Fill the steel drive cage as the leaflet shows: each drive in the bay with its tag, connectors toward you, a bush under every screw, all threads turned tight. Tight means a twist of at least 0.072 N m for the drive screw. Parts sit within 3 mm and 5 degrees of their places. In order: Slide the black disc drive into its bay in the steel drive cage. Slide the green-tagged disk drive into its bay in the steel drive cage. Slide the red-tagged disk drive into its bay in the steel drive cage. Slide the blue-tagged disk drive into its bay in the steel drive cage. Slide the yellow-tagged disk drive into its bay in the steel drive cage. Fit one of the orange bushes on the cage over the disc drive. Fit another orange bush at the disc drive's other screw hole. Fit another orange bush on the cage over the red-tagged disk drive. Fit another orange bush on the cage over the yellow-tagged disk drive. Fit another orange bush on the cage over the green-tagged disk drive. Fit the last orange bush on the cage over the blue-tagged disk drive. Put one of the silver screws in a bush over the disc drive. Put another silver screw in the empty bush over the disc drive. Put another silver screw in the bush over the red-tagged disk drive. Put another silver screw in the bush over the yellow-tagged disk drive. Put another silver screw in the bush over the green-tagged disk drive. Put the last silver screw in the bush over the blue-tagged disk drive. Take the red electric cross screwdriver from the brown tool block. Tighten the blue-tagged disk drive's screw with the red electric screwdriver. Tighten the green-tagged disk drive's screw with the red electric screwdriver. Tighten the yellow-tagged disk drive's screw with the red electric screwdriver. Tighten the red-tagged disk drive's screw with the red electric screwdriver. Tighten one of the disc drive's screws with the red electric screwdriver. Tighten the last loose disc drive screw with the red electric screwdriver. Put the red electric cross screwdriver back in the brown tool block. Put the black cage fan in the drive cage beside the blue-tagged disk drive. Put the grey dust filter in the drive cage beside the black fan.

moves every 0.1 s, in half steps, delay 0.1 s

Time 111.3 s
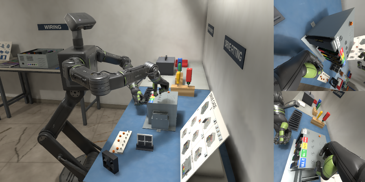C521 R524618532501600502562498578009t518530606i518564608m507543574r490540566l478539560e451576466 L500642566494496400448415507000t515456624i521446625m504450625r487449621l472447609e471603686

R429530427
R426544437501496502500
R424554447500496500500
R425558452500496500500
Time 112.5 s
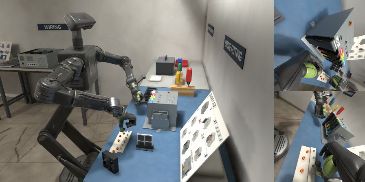C521 R478654498501600501556499583009t518530606i518564608m507543574r490540566l478539560e405575452 L500642566494496400448415507000t515456624i521446625m504450625r487449621l472447609e471603686

R453538471500498500500
R467524481
R484512491
R495502498
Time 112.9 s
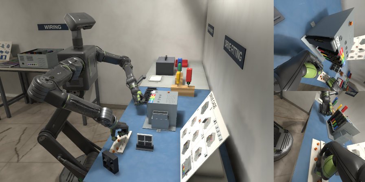C521 R469662492500600502555498583009t518530606i518564608m507543574r490540566l478539560e399573453 L500642566494496400448415507000t515456624i521446625m504450625r487449621l472447609e471603686

hold
hold
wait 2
R500496504
hold
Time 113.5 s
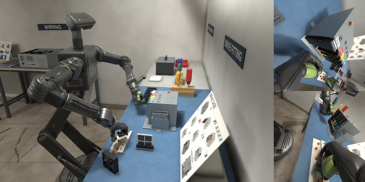C521 R469662492500600502555498583009t518530606i518564608m507543574r490540566l478539560e399573453 L500642566494496400448415507000t515456624i521446625m504450625r487449621l472447609e471603686

hold
hold
R499510507
R501522511498498501500
R500526509
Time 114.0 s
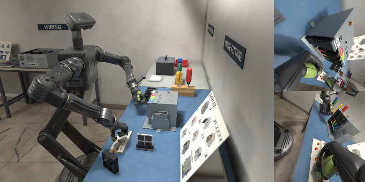C521 R469663492500600502555498583009t518530606i518564608m507543574r490540566l478539560e400573453 L500642566494496400448415507000t515456624i521446625m504450625r487449621l472447609e471603686

R498522505
hold
hold
R498500501t499505500i500495500
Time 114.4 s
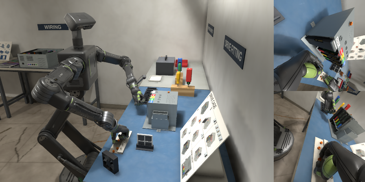C521 R470667493500600501554499584008t518530606i518564607m507543574r490540566l478539560e403575452 L500642566494496400448415507000t515456624i521446625m504450625r487449621l472447609e471603686

hold
Rt500504500
Ri500496501
Rt500501500i500496501
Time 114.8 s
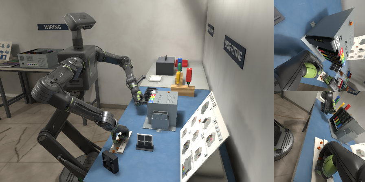C521 R470668493500600501554499584002t517534606i518560607m507543574r490540566l478539560e403575452 L500642566494496400448415507000t515456624i521446625m504450625r487449621l472447609e471603686

Ri500498500
Rt500500499r500500499l501500499
Rt501502498i501498498m500500497r500500497l501500497
R496498502
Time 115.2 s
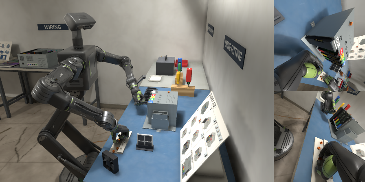C521 R470667493500600501554499584001t517534606i518558607m507543574r490540566l479539559e403575452 L500642566494496400448415507000t515456624i521446625m504450625r487449621l472447609e471603686

R496492502t501503499i501497499m500500497r500500497
R499486503m500500497r500500497l500500498
R501484502i500497499m500500497l500500498
R498484501t500503499i500496499m500500497r500500497l500500498
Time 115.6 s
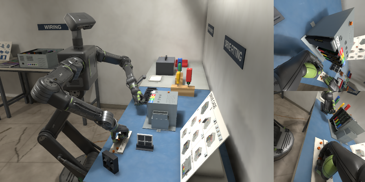C521 R470666493500600501554499584001t518535605i519557607m507543570r490540562l479540556e402575452 L500642566494496400448415507000t515456624i521446625m504450625r487449621l472447609e471603686

Rm500500497r500500497l500501498
Rm500500497r500501498l500501498
hold
hold
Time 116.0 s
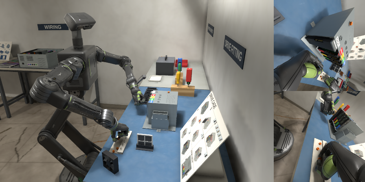C521 R470665493500600501554499584001t518535606i519557608m507543566r490540559l478541553e401574453 L500642566494496400448415507000t515456624i521446625m504450625r487449621l472447609e471603686

R507484512500502500500t500504499i501496498m500501499r500501499l500501499
R515468524500504500500
R524450537500504500500
R532436547502506499500
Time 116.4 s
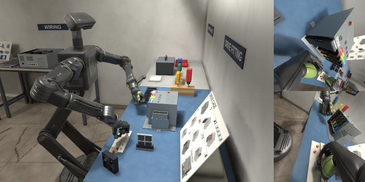C521 R472660496500600501556499583001t518535606i519557608m507544565r490541558l478542552e401574453 L500642566494496400448415507000t515456624i521446625m504450625r487449621l472447609e471603686

R537426553502508499500
R540420558500510500500
R539420561500510500500
R542418562502510499500
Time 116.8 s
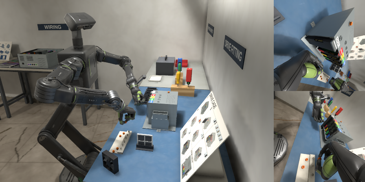C521 R480645508500600501561499579001t518535606i519557608m507544564r490542558l478542552e404575452 L500642566494496400448415507000t515456624i521446625m504450625r487449621l472447609e471603686

R543422563502510499500e555510500
R546430569500510500500e573506504
R549444576500510500500e589508514
R553458583501512502500e599508520
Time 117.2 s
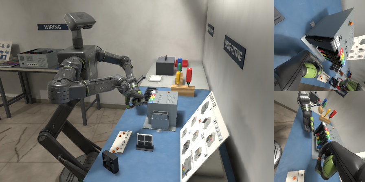C521 R490629521500600501566499575001t518535606i519557608m507544564r490542558l478542552e416577453 L500642566494496400448415507000t515456624i521446625m504450625r487449621l472447609e471603686

R557476585501512502500e607508531
R559486589500512500500
R557494590500514500500
R557496590502514499500
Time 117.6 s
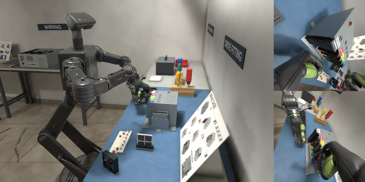C521 R503625540499600501573500569001t518535606i519557608m507544564r490542558l478542552e440579460 L500642566494496400448415507000t515456624i521446625m504450625r487449621l472447609e471603686

R559496589501514497500
R559496589499514498500
R558496587500512500500
R555498586500512500500e572498580
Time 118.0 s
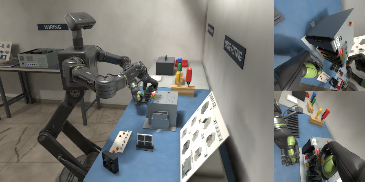C521 R517624559499600502580500560001t518535606i519557608m507544564r490542558l478542552e461581474 L500642567494496400448415507000t515456624i521446625m504450625r487449621l472447609e471603686

R550498577499512498500
R541500564501510497500
R526510540
R513518520
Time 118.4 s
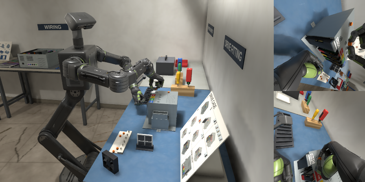C521 R528625575499600502584500554001t518535606i519557608m507544564r490542558l478542552e474581490 L500642567494496400448415507000t515456624i521446625m504450625r487449621l472447609e471603686

R504514507500502500500
hold
hold
hold
hold
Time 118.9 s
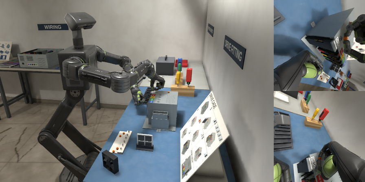C521 R529627576499600502585500553001t518535606i519557608m507544564r490542558l478542552e476582493 L500642567494496400448415507000t515456624i521446625m504450625r487449621l472447609e471603686

hold
R498498496
R497498495t500503500i500495497r500501499
hold
hold
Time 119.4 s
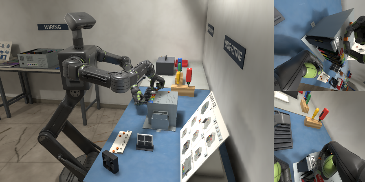C521 R529627576499600502585500553001t518535607i518557608m507544564r490542557l478542552e475582493 L500642567494496400448415507000t515456624i521446625m504450625r487449621l472447609e471603686

R498498501
hold
R500502500
R501506497
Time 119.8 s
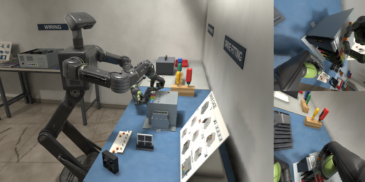C521 R529628576499600502585500553001t518534607i518557608m507544564r490542557l478542552e475583493 L500642567494496400448415507000t515456624i521446625m504450625r487449621l472447609e471603686

R501508497
R499506498
hold
R498500501t500503499i500497498
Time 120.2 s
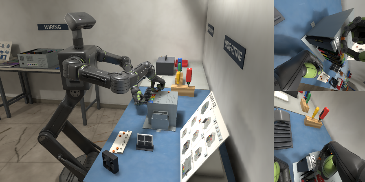C521 R529629575499600502585500553001t518534607i518557608m507544564r490542557l478542552e475583493 L500642567494496400448415507000t515456624i521446625m504450625r487449621l472447609e471603686

Rt500501499i500499499 Li500502500
R497500499t500499500i500501500
Rt500496501i500503500
Rt500495500i499504500 Li500503499
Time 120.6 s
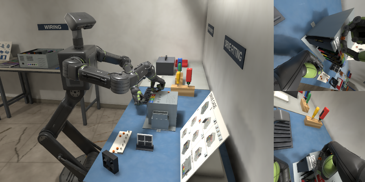C521 R530629575499600502585500553002t518534607i518558608m507544564r490542557l478542552e475584493 L500642567494496400448415507000t515456624i521446626m504450625r487449621l472447609e471603686

hold
hold
Rt500500501i500502500m500500502r500499502l500499501
Rt500501500m500499505r500499504l500500503
R498492501m500499507l501498505
